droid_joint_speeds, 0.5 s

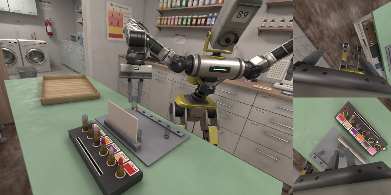R joints 8 122 -11 106 -60 64 2, 389 -450 191, 27 4 -96, 10 -99 -1, 22. L joints -16 136 46 110 138 -92 46, 337 222 305, 0 0 -100, 0 -100 0, 110. Torso joints 325. Base. Camera 883 -457 398, -92 9 -37, 6 99 9

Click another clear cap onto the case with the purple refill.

[-1.23, 0.12, 0.72, -1.14, 0.30, 0.11, -0.31, 1.00, 0.00, 0.00, 0.00, 0.00, 0.00, 0.00, 0.00, 0.00, 0.000, 0.000, 0.000, 0.000]
